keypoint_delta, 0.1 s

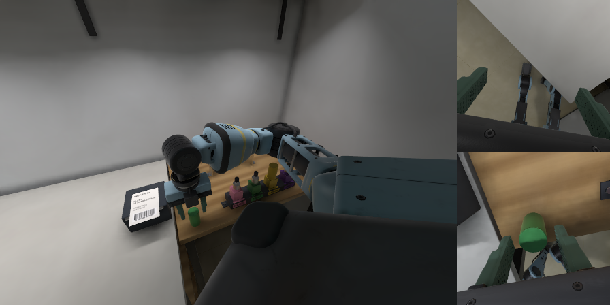R -106 403 277, 0 100 0, 92 0 38, 52. L -330 188 -35, 0 100 0, 54 0 84, 110. Head -57 34. Camera 460, 0 57 82, 100 0 0

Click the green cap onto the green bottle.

R500513500496500498504500502 L500500500500500500500500500 E500500
